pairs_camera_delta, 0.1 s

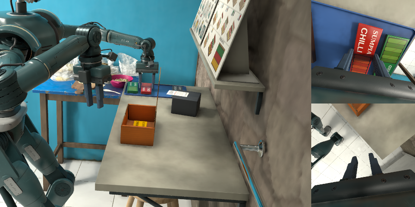R -188 -1 1169, 4 94 34, 86 14 -49, 30. L -45 -88 1880, -4 94 35, -100 -4 0, 51. Base. Camera 603, 7 -93 -35

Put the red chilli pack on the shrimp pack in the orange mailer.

R: position x=+0 y=+0 z=+0 | L: position x=+2 y=-19 z=-14 rotation rx=+0.0 ry=+0.0 rz=+0.0 grip=-2 | base forward=+0 left=+0 turn_left=+0.0
